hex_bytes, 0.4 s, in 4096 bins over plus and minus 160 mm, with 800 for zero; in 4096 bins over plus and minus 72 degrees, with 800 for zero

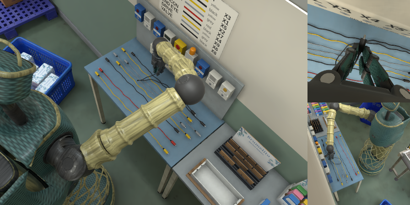R 107 1292 950, 3 100 2, 64 0 -76, 13. Base. Camera 2272, 5 87 49, 100 -6 0

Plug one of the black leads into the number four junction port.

7FE7EF7FD800800800FED800800800
